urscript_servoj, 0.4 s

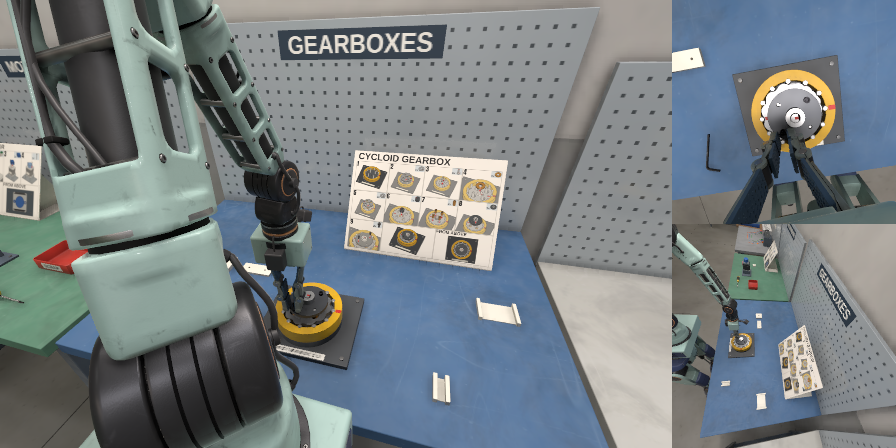R joints -42 23 -29 139 27 24 -16, 334 85 100, 0 0 -100, 11 -99 0, 14. Torso joints 442. Base. Camera -72 -148 584, 80 25 -54, 28 -96 -3
servoj([-0.7363, 0.3931, -0.5019, 2.4184, 0.4657, 0.4113, -0.2783])
rq_move(229)
set_torso([0.442])
set_base([0.000, 0.000, 0.0000])

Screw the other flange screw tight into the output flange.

servoj([-0.8928, 0.4402, -0.6692, 2.4060, 0.6325, 0.4647, 0.2219])
rq_move(255)
set_base([0.000, 0.000, -0.0001])
